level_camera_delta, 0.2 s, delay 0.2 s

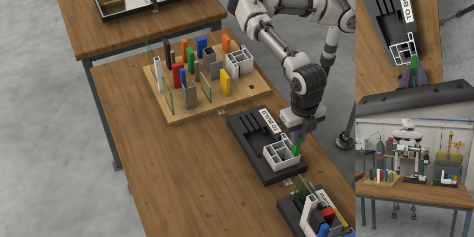R 257 951 753, 1 100 -1, 94 0 34, 14. Base. Camera 1071, -6 74 67, 100 8 0

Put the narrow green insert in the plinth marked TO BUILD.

R500510500500500500486
